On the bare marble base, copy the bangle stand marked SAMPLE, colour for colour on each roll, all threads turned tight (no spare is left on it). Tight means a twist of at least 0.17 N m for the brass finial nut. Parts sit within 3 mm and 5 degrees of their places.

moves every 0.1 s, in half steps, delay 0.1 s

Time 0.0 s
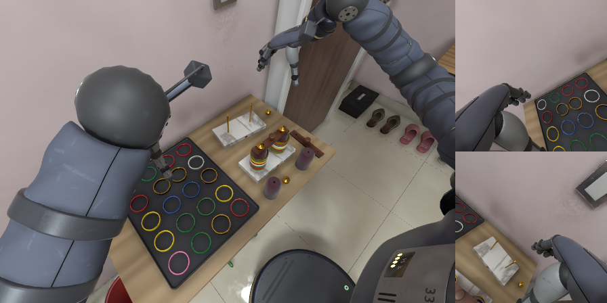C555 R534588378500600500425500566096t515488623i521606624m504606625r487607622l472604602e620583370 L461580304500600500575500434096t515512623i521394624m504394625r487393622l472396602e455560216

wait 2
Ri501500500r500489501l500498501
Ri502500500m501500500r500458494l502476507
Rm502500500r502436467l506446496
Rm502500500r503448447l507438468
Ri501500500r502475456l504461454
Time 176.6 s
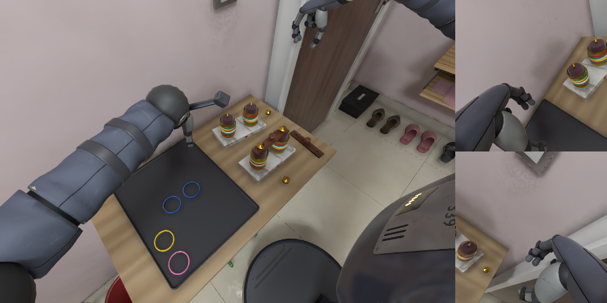C555 R558580408500600500435500576040t515519624i524574626m506575625r490540566l478539560e647561370 L469608342500600501527501404064t515493624i524414626m506414626r490460566l479462559e443552244

Rt501512498i499493498m500494498r500500498l501500498 L441464414
Rt500502500i500499500m500498500r501500500l501500500 L443468419
Rt500507499i500497500m500496499r500500499l500500499 L456472435
Rt499495501i501504501m500503501r500500501l500500501 L471480457e505486454
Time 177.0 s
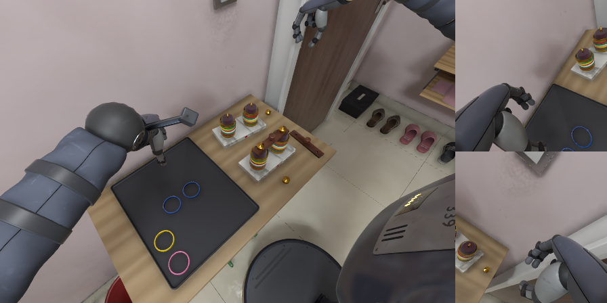C555 R558580408500600500435500576028t516526623i523568624m506570624r490540565l479539559e647561370 L456601323500600501526501404064t515493624i524414626m506414626r490460566l479462559e441549221

L485492478
hold
hold
hold
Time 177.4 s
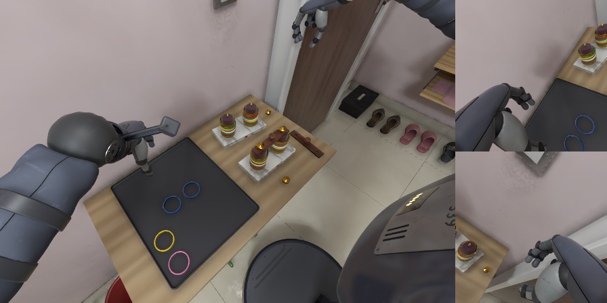C555 R558580408500600500435500576034t515523624i524571625m506572625r490540566l479539559e647561369 L452598317500600500526500404064t515493624i524414626m506414626r490460566l479462559e442547214

hold
R499500497
R496502494497502503500
R490504489493502506500
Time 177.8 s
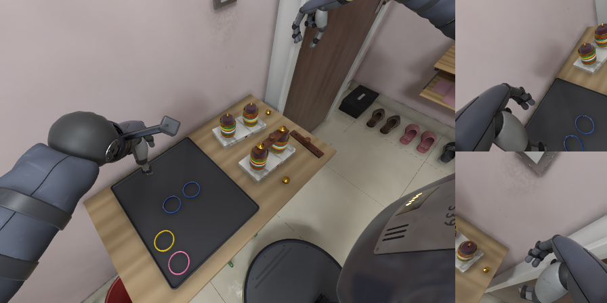C555 R558580408500600500435500576036t515522624i524572625m506573625r490540566l479539560e647561369 L452598317500600500526500404064t515493624i524414626m506414626r490460566l479462559e441547215

R484506482490502509500
R479508473484504513500e500496500
R473508467480506515500e500496500
R471508461478508517500e497496501
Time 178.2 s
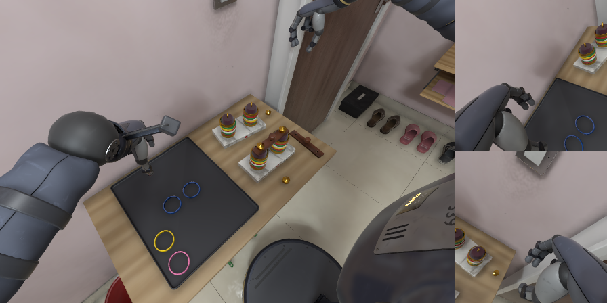C555 R555582404493599492437502577036t515521624i524572625m506573625r490540566l479539560e647561369 L452598317500600500526500404064t515493624i524414626m506414626r490460566l479462559e441547215

R467510455471510518500e497500501
R463508449465512520500e502496501
R462508442461514520500e502494501
R462506436455518520500e497498501
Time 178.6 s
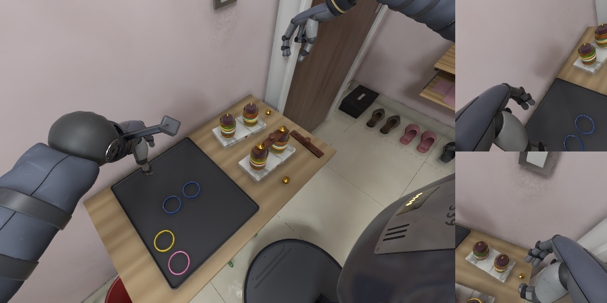C555 R547584393479594472442511581036t515521624i524572625m506573625r490540566l479539560e647561370 L452598317500600500526500404064t515493624i524414626m506414626r490460566l479462559e441547215

R462504431448520519500
R462502427444522519500e503500499
R464496426438524517500e500494500 L500500500
R466492427432528512500e502492501
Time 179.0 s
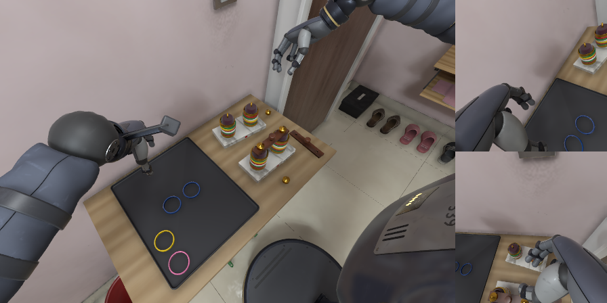C555 R538584379463577448450530581036t515521624i524572625m506573625r490540566l479539560e646561370 L452598317500600500526500404064t515493624i524414626m506414626r490460566l479462559e441548215

R466490427424530509500e502496501
R469486430420532505500
R474484434416534499500e500500500
R476484440411536494500e500494500
